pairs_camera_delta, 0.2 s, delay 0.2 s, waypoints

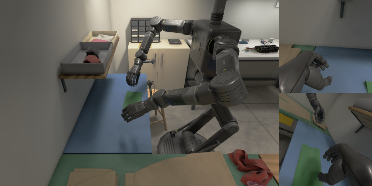R -34 -63 1236, -10 96 27, -39 21 -90, 43, tips 15 18 125, 21 76 125, 4 76 126, -13 76 122, -28 79 110. L -58 110 938, -35 42 84, 88 -15 44, 26, tips 15 -27 124, 21 -67 125, 4 -68 125, -13 -68 121, -28 -70 109. Base. Camera 1538, 0 -84 -55

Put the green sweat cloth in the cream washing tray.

R: position x=-1 y=+18 z=-6 rotation rx=+3.8 ry=-4.3 rz=-3.5 grip=+2 thumb thumb_x=+0 thumb_y=-1 thumb_z=+0 index index_x=+0 index_y=+2 index_z=+0 middle middle_x=+0 middle_y=+1 middle_z=+0 ring ring_x=+0 ring_y=+1 ring_z=+0 little little_x=+0 little_y=+0 little_z=+0 | L: position x=+0 y=-1 z=+0 grip=-1 thumb thumb_x=+0 thumb_y=+0 thumb_z=+0 index index_x=+0 index_y=+1 index_z=+0 middle middle_x=+0 middle_y=+1 middle_z=+0 ring ring_x=+0 ring_y=+1 ring_z=+0 little little_x=+0 little_y=+0 little_z=+0 | base forward=+0 left=+0 turn_left=+0.0
